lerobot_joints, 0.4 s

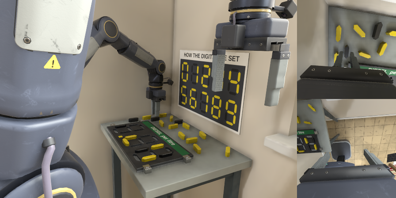R joints -24 13 -5 91 -18 83 22, 422 -169 277, 0 0 -100, 0 -100 0, 110. L joints 19 49 -8 61 -14 63 -16, 569 440 34, 0 0 -100, 4 -100 0, 22. Torso joints 535. Base. Camera 102 -439 360, 42 87 -25, 90 -44 0
{"right_j1.pos": -23.7, "right_j2.pos": 13.4, "right_j3.pos": -5.4, "right_j4.pos": 90.7, "right_j5.pos": -17.9, "right_j6.pos": 82.8, "right_j7.pos": 21.7, "right_grip.pos": 100, "left_j1.pos": 18.6, "left_j2.pos": 49.0, "left_j3.pos": -8.0, "left_j4.pos": 60.8, "left_j5.pos": -13.8, "left_j6.pos": 63.0, "left_j7.pos": -15.9, "left_grip.pos": 20, "t1.pos": 535.4, "forward.pos": 0.0, "left.pos": 0.0, "turn_left.pos": 0.0}

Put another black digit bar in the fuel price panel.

{"right_j1.pos": -23.7, "right_j2.pos": 13.4, "right_j3.pos": -5.4, "right_j4.pos": 90.6, "right_j5.pos": -17.9, "right_j6.pos": 82.9, "right_j7.pos": 21.7, "right_grip.pos": 100, "left_j1.pos": 18.6, "left_j2.pos": 49.3, "left_j3.pos": -8.1, "left_j4.pos": 60.9, "left_j5.pos": -13.9, "left_j6.pos": 62.2, "left_j7.pos": -15.6, "left_grip.pos": 20, "t1.pos": 535.4, "forward.pos": 0.0, "left.pos": 0.3, "turn_left.pos": 0.0}
